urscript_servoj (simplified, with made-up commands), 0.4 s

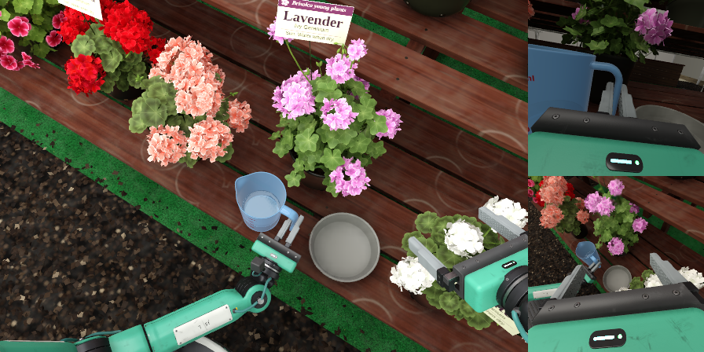R joints 47 51 -21 112 -95 75 -13, 613 -249 746, 48 64 -60, 81 -58 3, 110. L joints 5 -8 -30 70 -128 -40 -57, 629 -6 367, 98 1 19, 2 -100 -1, 10. Torso joints 255. Camera 317 -102 1348, 34 21 -92, 53 -85 0
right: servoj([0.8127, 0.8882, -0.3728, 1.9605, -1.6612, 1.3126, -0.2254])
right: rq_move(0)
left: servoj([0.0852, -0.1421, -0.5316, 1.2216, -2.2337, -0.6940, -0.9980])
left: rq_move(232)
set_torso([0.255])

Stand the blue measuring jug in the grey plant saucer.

left: servoj([0.0803, -0.1455, -0.5283, 1.2355, -2.2306, -0.6852, -1.0089])
left: rq_move(254)
